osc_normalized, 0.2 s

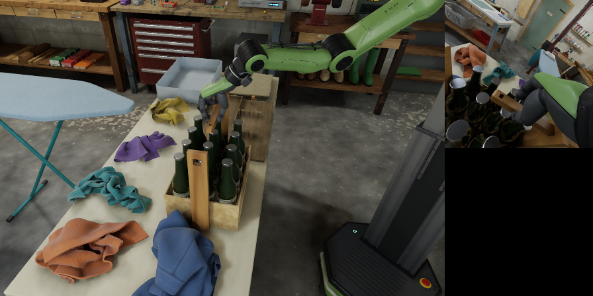R 645 -470 279, 2 2 -100, 65 -76 0, 15, tips 15 30 124, 23 60 126, 6 60 124, -10 42 57. Base. Camera 1110 160 773, -49 -62 -61, -79 62 1

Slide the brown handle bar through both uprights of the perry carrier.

[0.129, 0.109, 0.001, 0.066, -0.073, 0.001, 0.99, 0.000, 0.000, 0.000, 0.002, -0.006, 0.000, 0.000, 0.000, 0.000, 0.000, 0.000, 0.000, 0.000, 0.000, 0.000]
